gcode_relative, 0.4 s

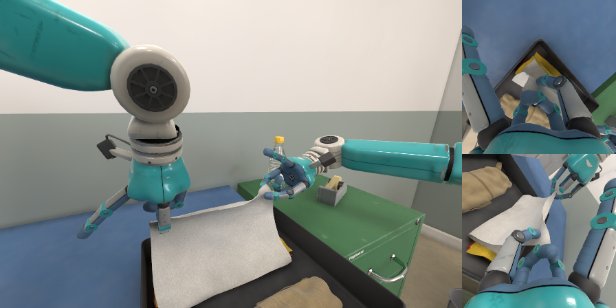R 424 -276 136, 0 95 -32, 99 6 15, 0, tips 0 -5 122, 98 0 106, 0 6 122, 17 0 79. L 433 -66 134, 30 1 -95, 95 -3 30, 0, tips 0 3 120, 98 0 107, 0 -8 122, 17 0 79. Base. Head -29 14. Camera 158 -45 310, 85 -46 -25, -48 -88 0

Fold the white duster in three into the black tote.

T1 G91 G1 X22.7 Y0.6 Z-20.8 A-2.8 B0.8 C-0.3 S0.0
T2 G91 G1 X22.8 Y-0.7 Z-21.3 A0.0 B0.0 C0.0 S0.5
